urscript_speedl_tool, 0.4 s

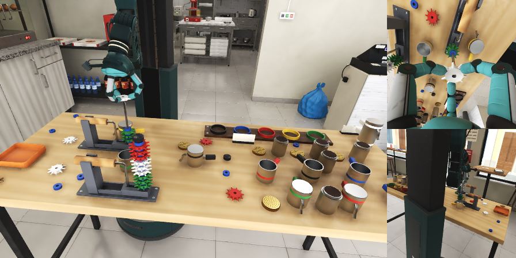R -236 312 713, 0 100 0, 29 0 96, 34, tips 0 -20 135, 24 14 136, -24 14 136. Base. Camera 521, 1 51 86, 100 -3 0

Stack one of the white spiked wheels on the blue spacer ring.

speedl(in_tool([0.000, 0.000, 0.077, 0.00, 0.00, 0.00]), a=5)
rq_move(222)
set_thumb([0.000, 0.000, 0.000])
set_index([0.000, 0.000, 0.000])
set_middle([0.000, 0.000, 0.000])
set_base([0.000, 0.000, 0.000])
